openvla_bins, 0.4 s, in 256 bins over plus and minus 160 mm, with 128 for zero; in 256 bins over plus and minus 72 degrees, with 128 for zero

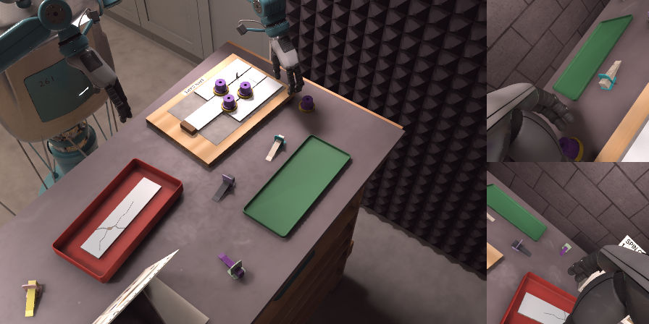R -303 -138 1239, 3 62 79, 69 55 -46, 96, tips 15 -12 123, 21 106 124, 4 106 125. L 115 -219 1490, 4 63 78, -54 -64 54, 54, tips 15 -12 124, 24 -81 125, 6 -81 125. Base. Camera 1130, -3 -62 -79

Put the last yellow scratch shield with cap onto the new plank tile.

128 128 128 128 128 128 255 128 128 128 128 128 128 128 128 128 172 143 135 129 126 127 144 128 128 128 128 128 128 128 128 128 128 128 128
